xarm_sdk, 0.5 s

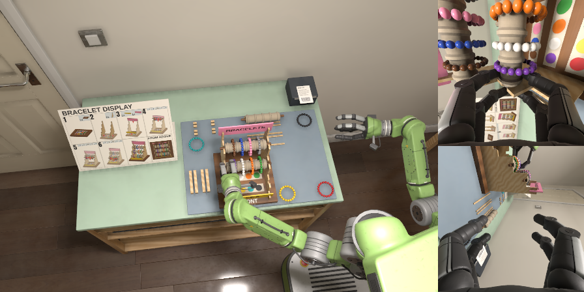R 546 78 226, 24 94 -23, -2 25 97, 78, tips 19 -47 146, 18 47 147, -18 47 147, -18 -47 147. L 453 524 155, 82 3 -58, -58 0 -82, 33, tips 19 24 146, 18 -25 147, -18 -12 145, -18 11 145. Base. Camera -45 622 1474, 41 -6 -91, -12 -99 1
right.set_servo_cartesian([545.7, 78.1, 226.1, 103.6, 4.5, 167.0])
right.set_gripper_position(526)
right.move_thumb(18.6, -47.0, 146.1)
right.move_index(18.4, 47.0, 146.8)
right.move_middle(-18.4, 46.9, 147.0)
right.move_ring(-18.4, -47.4, 146.9)
left.set_servo_cartesian([453.1, 524.4, 155.4, -125.1, 1.1, -88.9])
left.set_gripper_position(224)
left.move_thumb(18.6, 24.1, 146.0)
left.move_index(18.4, -25.1, 146.6)
left.move_middle(-18.4, -11.9, 144.7)
left.move_ring(-18.4, 11.2, 144.8)
base.move(0.0, 0.0, 0.0)

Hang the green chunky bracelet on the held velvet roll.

right.set_servo_cartesian([545.8, 78.2, 226.0, 103.6, 4.5, 167.0])
right.move_thumb(18.6, -46.7, 146.5)
right.move_index(18.4, 47.3, 146.8)
right.move_middle(-18.4, 47.3, 147.0)
right.move_ring(-18.4, -47.7, 146.9)
left.set_servo_cartesian([453.7, 524.1, 154.5, -125.2, 1.0, -88.9])
left.set_gripper_position(305)
left.move_thumb(18.6, 30.8, 146.1)
left.move_index(18.4, -31.0, 146.3)
left.move_middle(-18.4, -27.5, 145.7)
left.move_ring(-18.4, 26.8, 145.9)
